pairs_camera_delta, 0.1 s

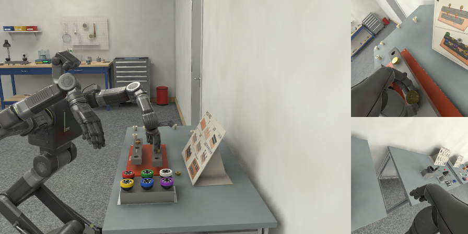R -301 85 1166, 0 96 27, 72 18 -67, 96, tips 15 -12 123, 21 106 124, 4 106 125, -13 107 122, -28 104 102. L -101 174 1711, 1 96 26, -4 26 -96, 25, tips 14 -27 125, 24 -67 126, 6 -67 125, -10 -40 66, -21 -39 60. Base. Camera 706, -1 -97 -26

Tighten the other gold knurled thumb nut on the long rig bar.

R: position x=+0 y=+0 z=+0 | L: position x=+0 y=+0 z=+0 rotation rx=-0.3 ry=+16.4 rz=+4.6 grip=-18 thumb thumb_x=+5 thumb_y=-32 thumb_z=-13 index index_x=-2 index_y=+16 index_z=-6 middle middle_x=-1 middle_y=+15 middle_z=-6 ring ring_x=+0 ring_y=+0 ring_z=-3 little little_x=+1 little_y=+0 little_z=-3 | base forward=+0 left=+0 turn_left=+0.0
